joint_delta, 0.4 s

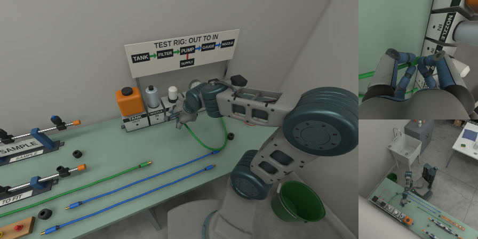R joints 33 -77 -13 130 12 32 50, 517 122 118, 49 21 -85, 85 -32 41, 14, tips 0 -22 156, 10 0 151, 0 10 151, -22 0 156. Torso joints 503. Base. Head -4 47. Camera 20 158 635, 68 -5 -73, -7 -100 0

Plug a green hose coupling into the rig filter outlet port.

R526553571546487335562486t500511495i495500497m500495497r518499491 B500500500 E500500
